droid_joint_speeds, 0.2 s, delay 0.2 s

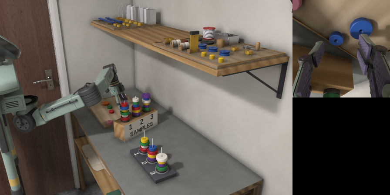R joints 35 112 -88 94 -86 97 -73, 779 69 91, 20 -25 -95, 75 66 -1, 58. Torso joints 576. Base. Camera 206 -1404 822, 41 82 -39, 89 -45 -2

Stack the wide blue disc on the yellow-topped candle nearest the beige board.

[-0.10, -0.03, -0.04, -0.13, -0.05, -0.04, -0.05, 0.51, 0.000, 0.000, 0.000, 0.00]
